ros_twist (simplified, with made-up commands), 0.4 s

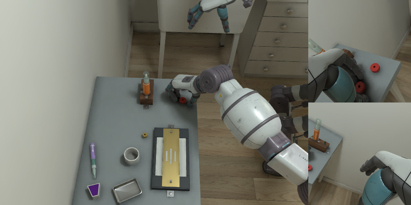R 598 65 177, 0 0 -100, 100 0 0, 119, tips 21 -14 152, 30 130 154, 6 130 155. L 649 326 21, 0 -1 -100, -94 35 0, 41, tips 21 -27 153, 33 -89 154, 9 -89 154. Base. Camera 608 1097 1054, 12 -57 -81, -98 -20 0

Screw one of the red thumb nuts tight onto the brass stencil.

right_twist: {linear: {x: 0.000, y: 0.000, z: 0.000}, angular: {x: 0.00, y: 0.00, z: 0.00}}
right_gripper: {position: 0.119}
right_thumb: {thumb_x: 0.000, thumb_y: 0.000, thumb_z: 0.000}
right_index: {index_x: 0.000, index_y: 0.000, index_z: 0.000}
right_middle: {middle_x: 0.000, middle_y: 0.000, middle_z: 0.000}
left_twist: {linear: {x: 0.001, y: 0.001, z: 0.001}, angular: {x: 0.02, y: -0.01, z: 0.01}}
left_gripper: {position: 0.030}
left_thumb: {thumb_x: 0.001, thumb_y: -0.015, thumb_z: 0.002}
left_index: {index_x: 0.000, index_y: 0.011, index_z: 0.000}
left_middle: {middle_x: 0.000, middle_y: 0.011, middle_z: 0.000}
cmd_vel: {linear: {x: 0.000, y: 0.000}, angular: {z: 0.000}}
